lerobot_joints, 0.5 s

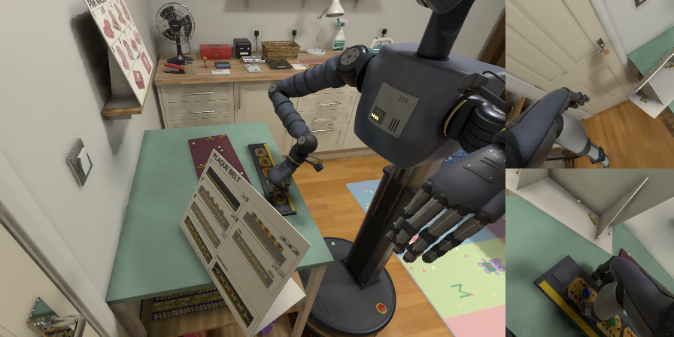R joints 42 51 -94 132 2 -79 89, 358 -144 31, 0 0 -100, 100 6 0, 20, tips 15 23 124, 15 71 125, 7 45 67, -10 42 60, -22 41 54. L joints 84 86 -46 129 88 -93 42, 401 345 426, 0 0 -100, -100 0 0, 96, tips 15 12 123, 21 -106 124, 4 -106 125, -13 -107 122, -28 -104 102. Torso joints 774. Base. Camera 729 474 718, -31 -72 -62, -93 37 3
{"right_j1.pos": 42.2, "right_j2.pos": 50.7, "right_j3.pos": -93.8, "right_j4.pos": 131.5, "right_j5.pos": 2.1, "right_j6.pos": -78.7, "right_j7.pos": 89.0, "right_grip.pos": 21, "right_thumb_x.pos": 14.5, "right_thumb_y.pos": 22.9, "right_thumb_z.pos": 124.4, "right_index_x.pos": 15.0, "right_index_y.pos": 70.6, "right_index_z.pos": 125.1, "right_middle_x.pos": 6.7, "right_middle_y.pos": 44.7, "right_middle_z.pos": 66.9, "right_ring_x.pos": -9.8, "right_ring_y.pos": 42.2, "right_ring_z.pos": 59.8, "right_little_x.pos": -22.1, "right_little_y.pos": 40.8, "right_little_z.pos": 54.0, "left_j1.pos": 83.9, "left_j2.pos": 85.7, "left_j3.pos": -46.0, "left_j4.pos": 129.1, "left_j5.pos": 88.4, "left_j6.pos": -92.7, "left_j7.pos": 42.2, "left_grip.pos": 100, "left_thumb_x.pos": 15.1, "left_thumb_y.pos": 12.0, "left_thumb_z.pos": 123.1, "left_index_x.pos": 21.1, "left_index_y.pos": -105.7, "left_index_z.pos": 124.2, "left_middle_x.pos": 4.0, "left_middle_y.pos": -106.2, "left_middle_z.pos": 125.3, "left_ring_x.pos": -12.5, "left_ring_y.pos": -106.9, "left_ring_z.pos": 121.5, "left_little_x.pos": -28.1, "left_little_y.pos": -104.4, "left_little_z.pos": 102.2, "t1.pos": 774.3, "forward.pos": 0.0, "left.pos": 0.0, "turn_left.pos": 0.0}

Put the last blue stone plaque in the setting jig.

{"right_j1.pos": 45.9, "right_j2.pos": 55.0, "right_j3.pos": -90.9, "right_j4.pos": 134.7, "right_j5.pos": 8.3, "right_j6.pos": -76.9, "right_j7.pos": 85.0, "right_grip.pos": 16, "right_thumb_x.pos": 15.6, "right_thumb_y.pos": 26.2, "right_thumb_z.pos": 124.4, "right_index_x.pos": 15.0, "right_index_y.pos": 69.5, "right_index_z.pos": 125.1, "right_middle_x.pos": 6.6, "right_middle_y.pos": 44.2, "right_middle_z.pos": 73.2, "right_ring_x.pos": -9.8, "right_ring_y.pos": 39.6, "right_ring_z.pos": 65.4, "right_little_x.pos": -21.5, "right_little_y.pos": 39.2, "right_little_z.pos": 59.1, "left_j1.pos": 84.0, "left_j2.pos": 85.6, "left_j3.pos": -46.0, "left_j4.pos": 129.1, "left_j5.pos": 88.3, "left_j6.pos": -92.8, "left_j7.pos": 42.3, "left_grip.pos": 100, "left_thumb_x.pos": 15.1, "left_thumb_y.pos": 12.0, "left_thumb_z.pos": 123.1, "left_index_x.pos": 21.1, "left_index_y.pos": -105.7, "left_index_z.pos": 124.2, "left_middle_x.pos": 4.0, "left_middle_y.pos": -106.2, "left_middle_z.pos": 125.3, "left_ring_x.pos": -12.5, "left_ring_y.pos": -106.9, "left_ring_z.pos": 121.5, "left_little_x.pos": -28.1, "left_little_y.pos": -104.4, "left_little_z.pos": 102.2, "t1.pos": 774.3, "forward.pos": -0.1, "left.pos": 0.0, "turn_left.pos": 0.0}
